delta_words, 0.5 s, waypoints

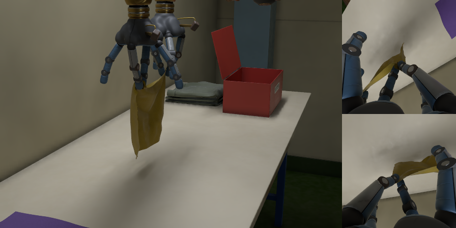R -25 285 1442, -3 100 -7, -97 -4 -25, 0, tips 0 -12 183, 116 0 177, 0 4 181, -115 0 177. L -89 284 1271, 0 100 0, -32 0 -95, 0, tips 0 8 182, 116 0 177, 1 -10 184, -115 0 177. Base. Camera 589, 0 29 96, 100 1 0

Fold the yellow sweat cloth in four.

R right 0t500531480m500463475 L right 0t500471482m499540473 B500500500
